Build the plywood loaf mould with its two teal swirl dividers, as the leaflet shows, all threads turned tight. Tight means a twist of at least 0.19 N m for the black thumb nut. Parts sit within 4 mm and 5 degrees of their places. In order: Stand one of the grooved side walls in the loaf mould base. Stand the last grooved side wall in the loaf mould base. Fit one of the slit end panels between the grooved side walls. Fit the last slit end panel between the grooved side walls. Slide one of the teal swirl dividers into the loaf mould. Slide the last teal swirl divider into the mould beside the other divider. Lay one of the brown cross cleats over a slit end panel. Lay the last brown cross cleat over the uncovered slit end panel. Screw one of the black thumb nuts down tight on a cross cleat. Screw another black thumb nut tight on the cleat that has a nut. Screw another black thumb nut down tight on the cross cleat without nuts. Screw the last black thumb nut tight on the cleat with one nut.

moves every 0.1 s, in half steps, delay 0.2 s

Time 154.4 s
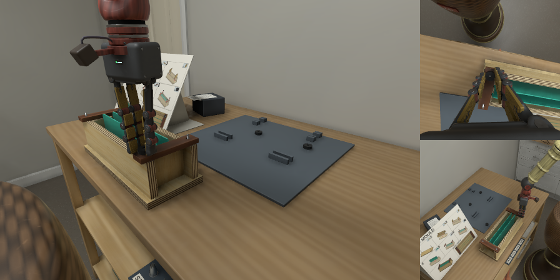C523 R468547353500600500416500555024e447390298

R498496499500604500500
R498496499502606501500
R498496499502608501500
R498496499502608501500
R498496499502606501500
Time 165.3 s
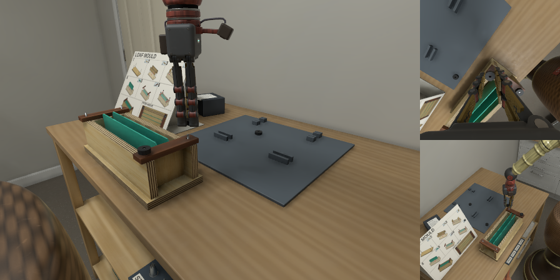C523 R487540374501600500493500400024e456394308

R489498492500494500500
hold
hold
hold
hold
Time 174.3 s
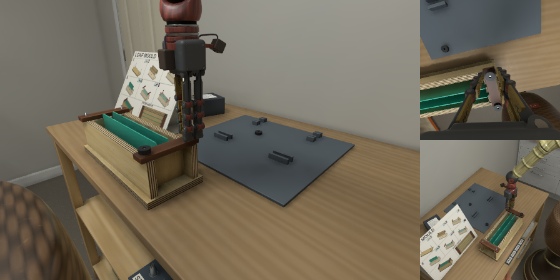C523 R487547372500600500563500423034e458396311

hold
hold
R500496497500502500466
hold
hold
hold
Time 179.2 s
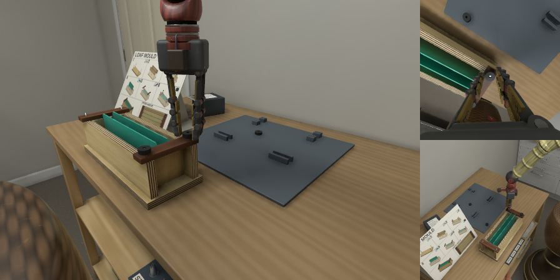C523 R487547372500600500598500478034e458396311

R500498497501474498500
R500498497501426498500
R500496497500390500500
R500496497500378500500
R501496496500378500500
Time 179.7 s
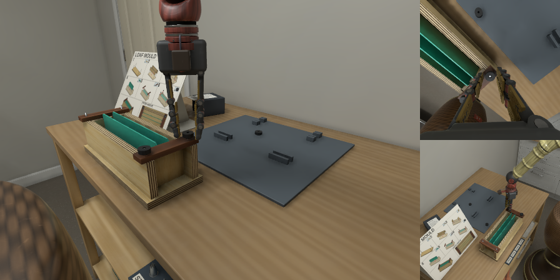C523 R487547372500600500599500512034e457396311

R501498496500378500500
R500496497500378500500
R500498497500376500500
R500496497500376500500
R500496497500376500500
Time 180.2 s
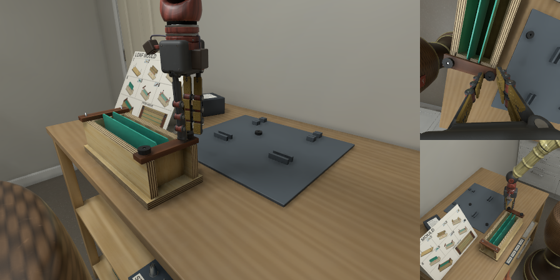C523 R487547372500600500533500594034e458396311

R500496497501378498500
R500498497501378498500
R500498497500376500500
R500496497500376500500
R501496498500376500500
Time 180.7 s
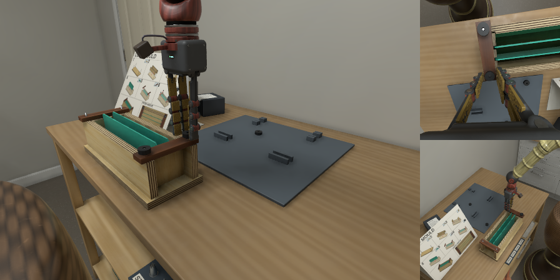C523 R487547372500600500429500570034e458396311

R501496496500378497500
R500498497501378498500
R498496496500376500500
R500496497500376500500
R501496498500378500500
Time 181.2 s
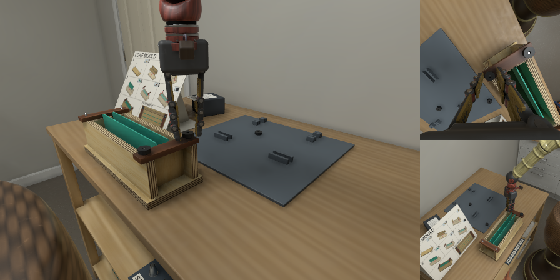C523 R487547372500600500406500466034e458396311

R500498497501378498500
R500498497501376498500
R498496496500376500500
R500496497500378500500
R501496498501378498500
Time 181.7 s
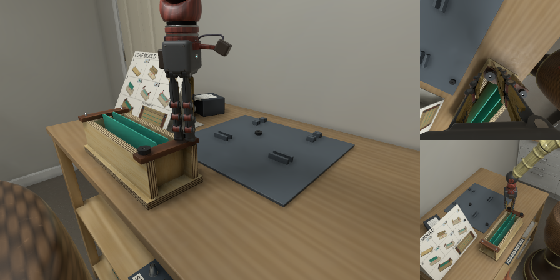C523 R487547372500600500490500401034e458396311

R501498496501376498500
R500496497500402500500
R500496497500452500500
R500496497500488500500
hold
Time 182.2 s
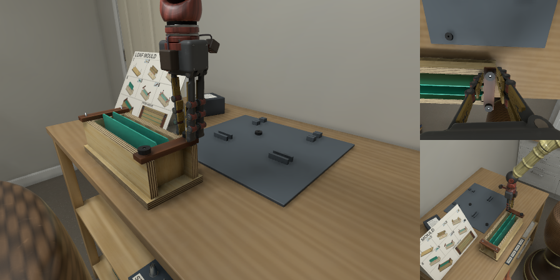C523 R487547372500600500577500437034e458396311

hold
R500496497500500500466
hold
hold
hold
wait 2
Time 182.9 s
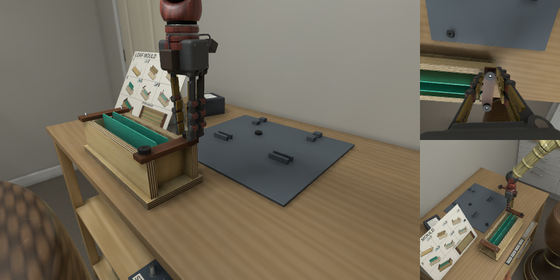C523 R487547372500600500578500438032e458396311

hold
hold
R500498497500528500500
R500498497500576500500
R500498497500610500500
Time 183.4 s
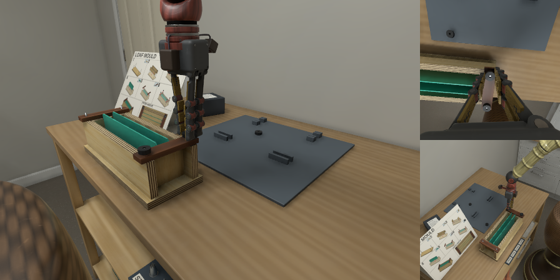C523 R487547372500600500577500436024e458396311

R500498497500620500500
R500498497500622500500
R500498497500624500500
R500498497500624500500
R500498497502624501500
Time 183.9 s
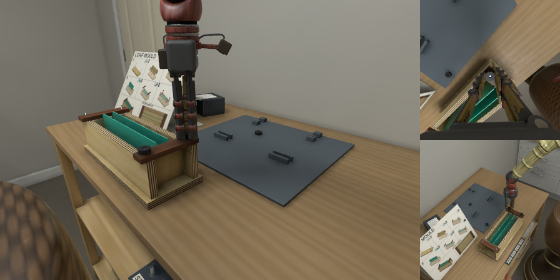C523 R487547372500600500488500401024e458396311

R500498497502624501500
R500498497500624500500
R498498499500624500500
R498498499502624501500
R498498499502622501500
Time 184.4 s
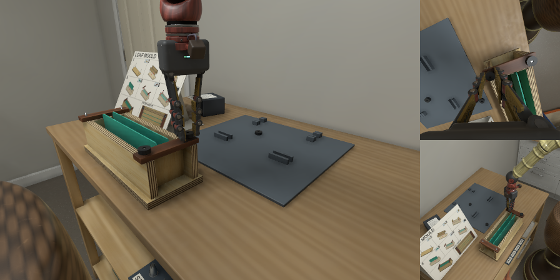C523 R487547372500600500405500468024e458396311

R498498499502622501500
R498498499502624501500
R498498499502624501500
R498498499502624501500
R500498500502624501500
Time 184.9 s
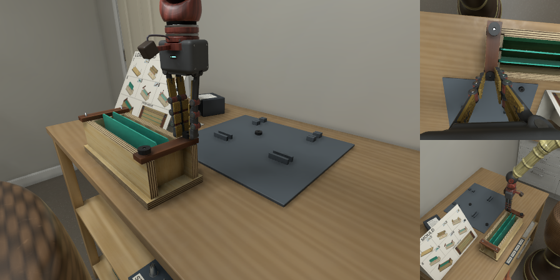C523 R487547372500600499430501572024e458396311

R500498500502624501500
R500498500503624500500
R501498498503624500500
R501498498503624500500
R501498498503624500500
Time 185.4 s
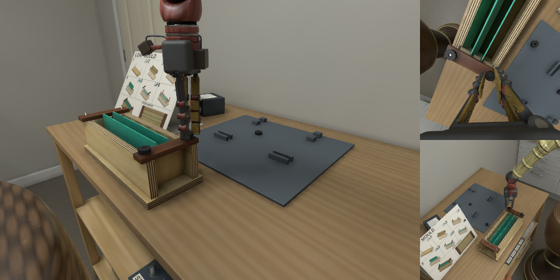C523 R487547372500600499535501594024e458396311

R501498498503624500500
R501498498501624498500
R501498498500622500500
R500498497500596500500
R500498497501550498500
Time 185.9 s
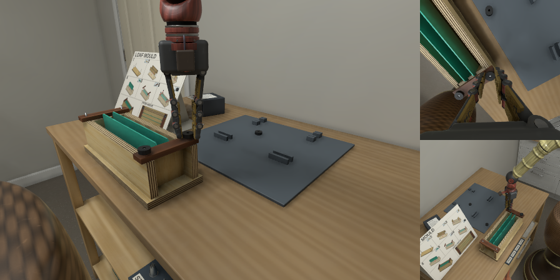C523 R487547372500600500600500509024e458396311

hold
hold
hold
R500498497500500500510
hold
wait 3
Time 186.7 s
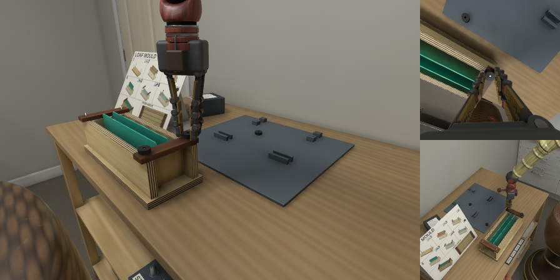C523 R487547372500600500597500476024e458396311

hold
hold
hold
R500496497500472500500
R501496498500424500500
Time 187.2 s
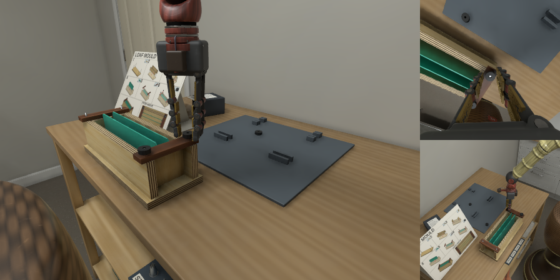C523 R487547372500600500597500476034e458396311

R501496498500390500500
R500496497500378500500
R498496496500376500500
R501496496500376500500
R501496496500378500500
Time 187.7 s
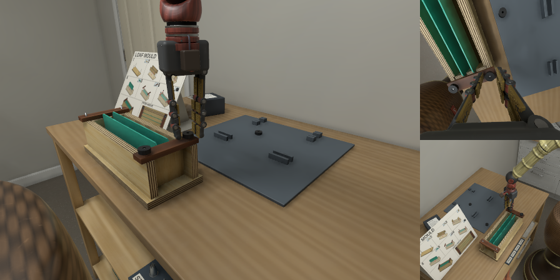C523 R487547372500600500585500553034e458396311

R500498497500378500500
R500498497500376500500
R500496497500376500500
R500496497500376500500
R500496497500376500500
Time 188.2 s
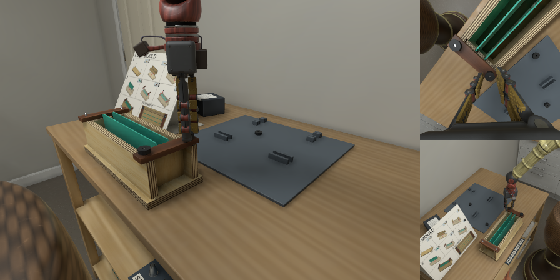C523 R487547372500600500489500599034e458396311

R500498497500378500500
R500496497500378500500
R500496497500376500500
R500496497500376500500
R500498497501376498500
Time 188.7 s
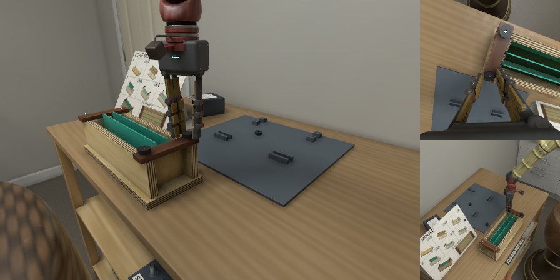C523 R487547372500600500406500533034e458396311

R500498497501376498500
R500496497500378500500
R501496498500378500500
R501496498500376500500
R501498496501376498500
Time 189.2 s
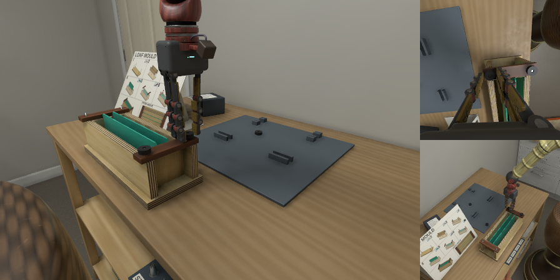C523 R487547372500600500429500429034e458396311

R498496496501376498500
R498496496500376500500
R500496497500378500500
R501498498500378500500
R500498497501404498500
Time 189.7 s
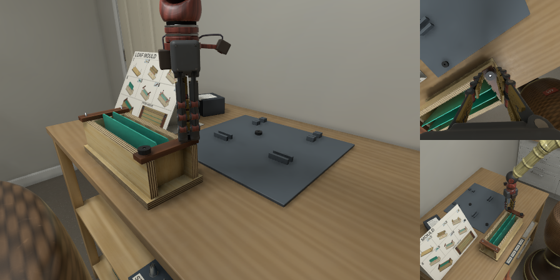C523 R487547372500600500534500406034e458396311

R500496497501450498500
R499496494500486500500
R500496497
hold
R501496498500500500466
